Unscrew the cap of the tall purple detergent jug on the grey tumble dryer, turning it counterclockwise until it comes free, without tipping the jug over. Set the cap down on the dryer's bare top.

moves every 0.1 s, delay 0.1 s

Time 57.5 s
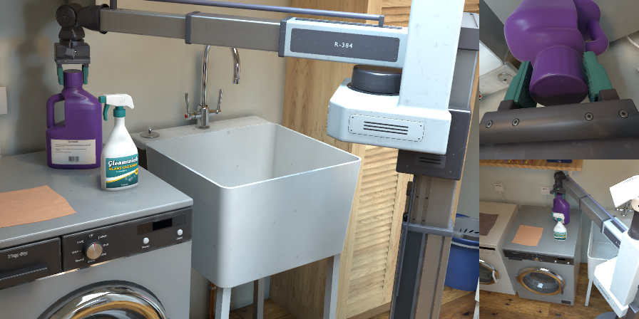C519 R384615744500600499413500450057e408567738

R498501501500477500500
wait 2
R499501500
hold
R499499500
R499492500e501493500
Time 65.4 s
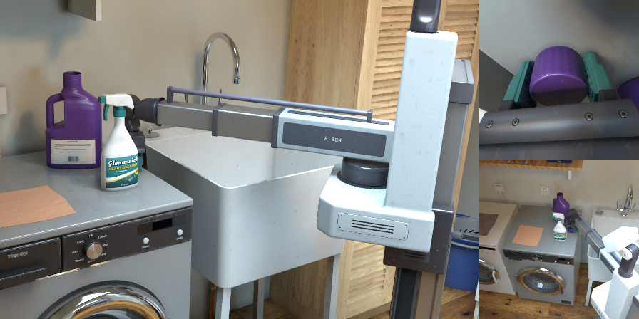C519 R425678736500600500403500475057e449629729

hold
hold
R500500501500500500517
hold
hold
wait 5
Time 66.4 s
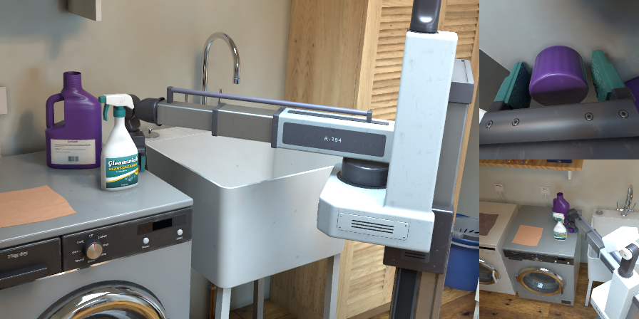C519 R425678736500600500403500475074e449629729

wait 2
R500499500
R500494500e500494500
R500486500e500486500
R500477500e500479500
R500471500e500476500
R500468500e500475500
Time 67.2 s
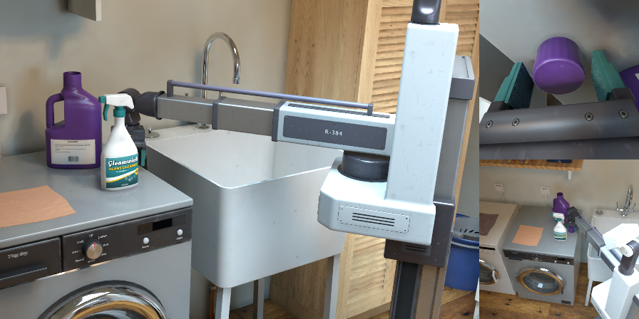C519 R425671736500600500403500475074e449622729

R500469500e500476500
R500469500e500476500
R500469500e500476500
R500469500e500476500
R500472500e500476500
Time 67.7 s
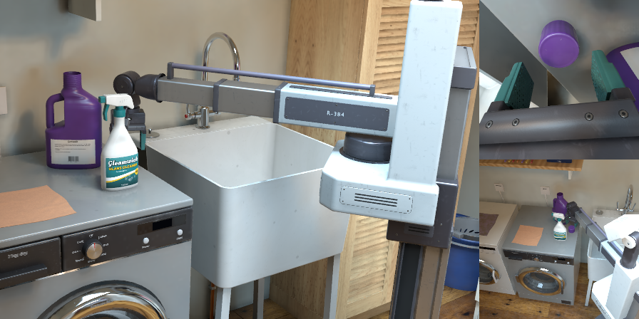C519 R425658736500600500403500475074e449609729

R500480500e500480500
R500489500
hold
hold
hold
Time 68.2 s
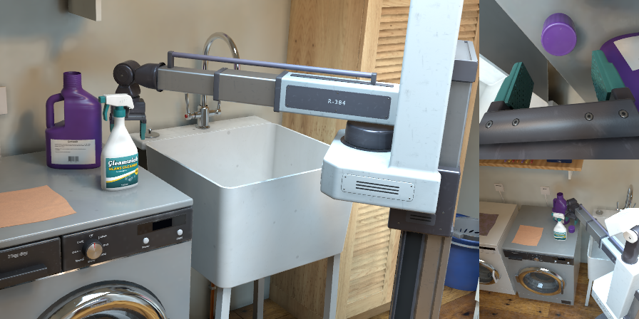C519 R425653736500600500403500475074e449604729

hold
hold
hold
hold
hold
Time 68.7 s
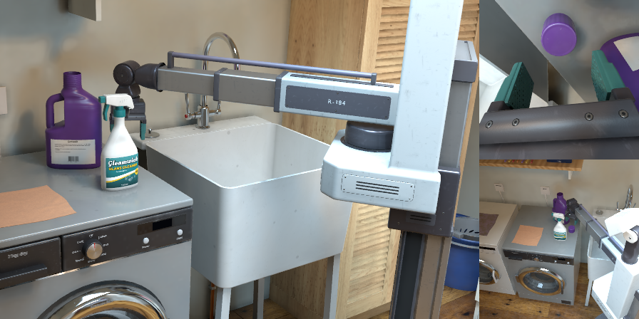C519 R425653736500600500403500475074e449604729

hold
hold
hold
hold
hold
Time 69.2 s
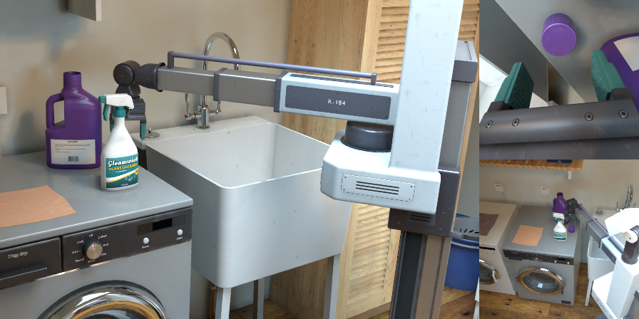C519 R425653736500600500403500475074e449604729

done
